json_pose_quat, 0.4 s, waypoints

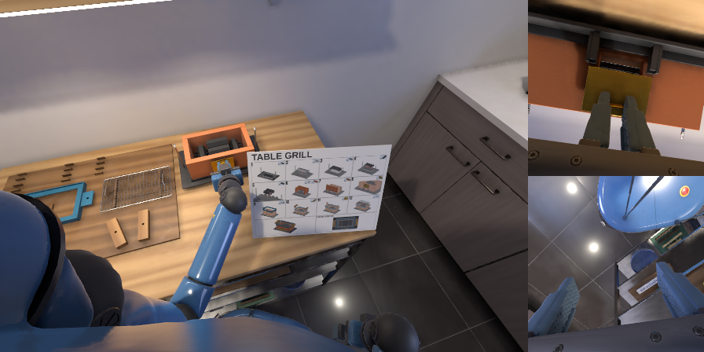R 175 -214 870, 0 0 -100, 0 100 0, 94. L 576 281 964, 79 47 -40, -51 86 0, 17. Base. Camera 102 17 1620, 57 14 -81, 24 -97 0
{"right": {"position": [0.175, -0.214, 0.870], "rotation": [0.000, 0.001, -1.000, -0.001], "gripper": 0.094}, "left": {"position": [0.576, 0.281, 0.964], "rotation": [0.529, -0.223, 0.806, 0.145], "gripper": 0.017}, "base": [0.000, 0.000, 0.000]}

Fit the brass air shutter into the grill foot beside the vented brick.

{"left": {"position": [0.576, 0.281, 0.959], "rotation": [0.526, -0.227, 0.807, 0.144], "gripper": 0.009}}
